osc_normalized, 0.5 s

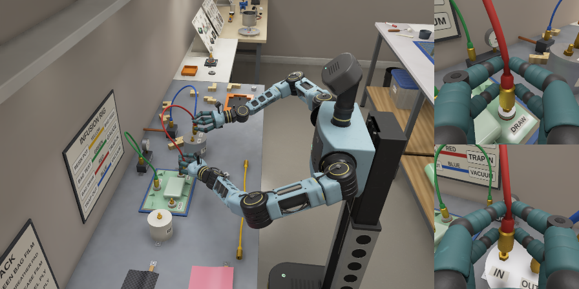R 624 -272 1092, 94 31 -12, 33 -94 10, 2, tips 18 -6 131, 19 12 131, -19 15 130, -19 -15 130. L 646 -81 1024, 73 -67 -11, -68 -74 0, 2, tips 18 9 131, 19 -10 131, -19 -14 130, -19 16 130. Base. Camera 350 1149 1986, 10 -81 -57, -99 -12 0

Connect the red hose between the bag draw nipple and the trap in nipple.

[0.060, 0.014, -0.035, 0.027, -0.097, -0.263, 1.00, 0.000, 0.000, 0.000, 0.000, 0.000, 0.000, 0.000, 0.000, 0.000, 0.000, 0.000, 0.000, 0.068, -0.076, -0.036, -0.053, -0.100, 0.257, 1.00, 0.000, 0.000, 0.000, 0.000, 0.000, 0.000, 0.000, 0.000, 0.000, 0.000, 0.000, 0.000, 0.000, 0.000, 0.000]
